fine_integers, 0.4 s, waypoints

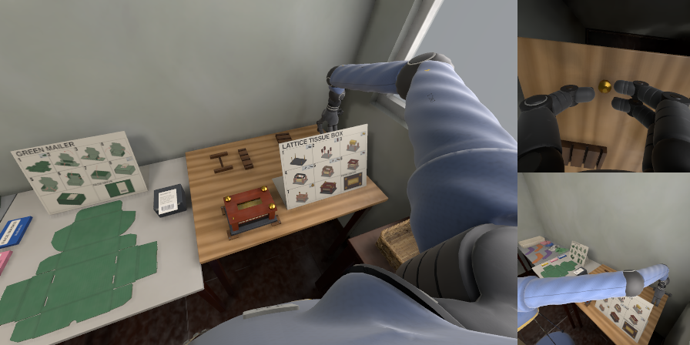R 887 -711 863, 0 0 -100, -100 -3 0, 27, tips 0 -25 158, 15 24 160, -15 24 160. Base. Head -19 48. Camera 133 -35 1587, 63 -22 -75, -33 -94 0
88740,-71095,86316,-22587,21825,23,2699,0,-2531,15840,1517,2445,15985,-1517,2391,16007,0,0,0,-3374,8360

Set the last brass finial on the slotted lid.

88662,-70740,82889,-22588,21822,35,2690,0,-2523,15776,1517,2435,15993,-1517,2466,16013,1,0,-1,-3370,8358
